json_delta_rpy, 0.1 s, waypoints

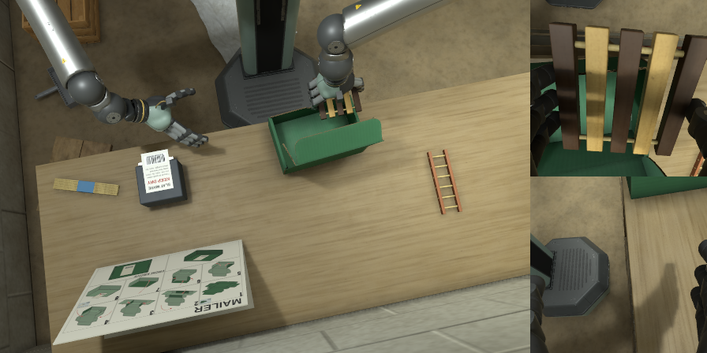R 372 -304 975, -1 76 -65, 100 1 0, 126, tips 0 -75 145, 23 74 147, 0 74 147, -23 74 147. L 390 87 1004, -7 19 -98, 1 98 19, 107, tips 0 67 144, 23 -57 146, 0 -58 146, -23 -58 147. Base. Camera 777 -185 2009, -19 4 -98, 19 98 0

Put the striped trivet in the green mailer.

{"right": {"position": {"x": 0.0, "y": 0.0, "z": -0.3}, "rotation": {"roll": -0.3, "pitch": -0.1, "yaw": 0.3}, "thumb": {"thumb_x": 0.0, "thumb_y": 0.8, "thumb_z": 0.1}, "index": {"index_x": 0.0, "index_y": -0.6, "index_z": 0.8}, "middle": {"middle_x": 0.0, "middle_y": -0.3, "middle_z": 0.0}, "ring": {"ring_x": 0.0, "ring_y": -0.4, "ring_z": 0.0}}, "left": {"position": {"x": 19.2, "y": -39.7, "z": -5.1}, "rotation": {"roll": -7.6, "pitch": -2.5, "yaw": 3.4}, "grip": 0.73, "thumb": {"thumb_x": 0.0, "thumb_y": -21.2, "thumb_z": 3.4}, "index": {"index_x": 0.0, "index_y": 12.2, "index_z": 0.9}, "middle": {"middle_x": 0.0, "middle_y": 12.4, "middle_z": 0.8}, "ring": {"ring_x": 0.0, "ring_y": 12.4, "ring_z": 0.9}}, "base": {"forward": 0.0, "left": -0.1, "turn_left": 0.1}}
